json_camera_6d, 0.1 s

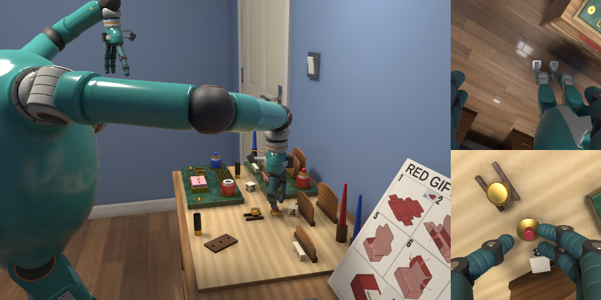R 139 140 1016, 2 95 31, 34 -30 89, 25, tips 0 -22 145, 12 20 146, -12 20 147. L -389 -287 1328, 3 95 30, 62 22 -75, 126, tips 0 75 145, 12 -74 147, -12 -74 147. Base. Camera 507, -3 -95 -31
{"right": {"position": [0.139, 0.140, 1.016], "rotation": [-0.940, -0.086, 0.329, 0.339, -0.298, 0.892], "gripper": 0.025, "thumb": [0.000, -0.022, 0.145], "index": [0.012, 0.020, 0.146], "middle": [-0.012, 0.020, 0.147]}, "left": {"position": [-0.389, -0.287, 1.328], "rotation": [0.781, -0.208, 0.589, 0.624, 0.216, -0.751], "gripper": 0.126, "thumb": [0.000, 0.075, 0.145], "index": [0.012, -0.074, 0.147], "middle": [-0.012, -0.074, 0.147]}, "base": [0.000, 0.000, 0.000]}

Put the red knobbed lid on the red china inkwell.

{"right": {"position": [0.141, 0.152, 1.020], "rotation": [-0.940, -0.086, 0.330, 0.340, -0.298, 0.892], "gripper": 0.018, "thumb": [0.000, -0.018, 0.145], "index": [0.012, 0.016, 0.146], "middle": [-0.012, 0.015, 0.147]}, "left": {"position": [-0.389, -0.287, 1.328], "rotation": [0.781, -0.207, 0.590, 0.624, 0.216, -0.751], "gripper": 0.126, "thumb": [0.000, 0.075, 0.145], "index": [0.012, -0.074, 0.147], "middle": [-0.012, -0.074, 0.147]}, "base": [0.000, 0.000, 0.000]}
